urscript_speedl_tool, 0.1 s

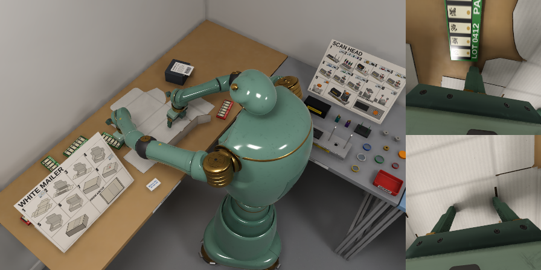R -139 1425 1144, -17 98 13, 62 0 78, 86. L -369 1429 991, -2 100 -3, 62 3 78, 0. Base. Camera 2301, 0 81 59, 100 0 0

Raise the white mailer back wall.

speedl(in_tool([0.000, 0.000, 0.000, 0.00, 0.00, 0.00]), a=5) # right
rq_move(56) # right
speedl(in_tool([0.000, 0.000, 0.000, 0.00, 0.00, 0.00]), a=5) # left
rq_move(255) # left
set_base([0.000, 0.000, 0.00])
